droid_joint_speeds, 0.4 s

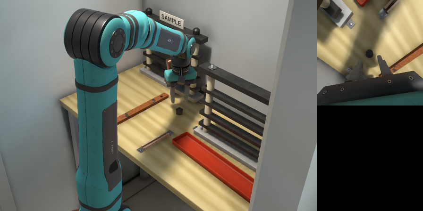R joints -19 0 121 0 59 -40, 571 174 70, 0 0 -100, -85 52 0, 42. Camera -393 -704 945, 57 59 -57, 72 -69 0

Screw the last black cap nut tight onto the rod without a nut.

[0.00, 0.03, 0.04, 0.00, -0.07, -0.01, 0.62]
